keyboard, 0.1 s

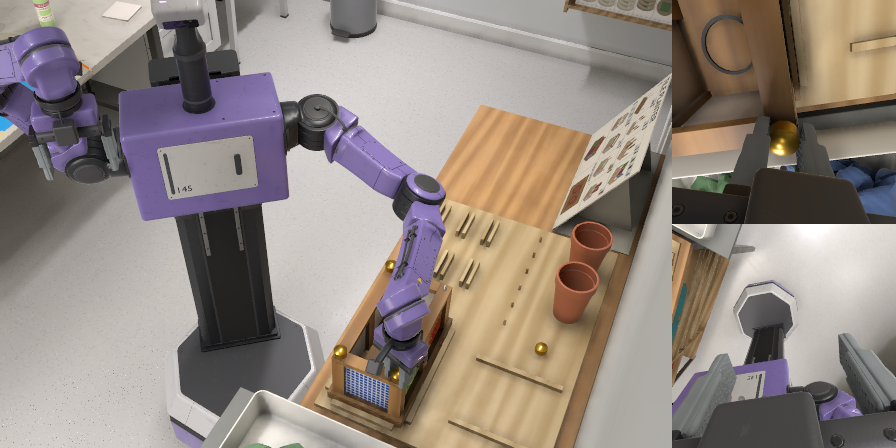R -433 854 974, 0 100 0, -98 0 -21, 94. L 101 1287 846, 0 100 0, 69 0 -72, 26. Base. Camera 1454, -1 72 70, 100 1 0

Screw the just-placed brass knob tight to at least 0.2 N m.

L> q12 z13
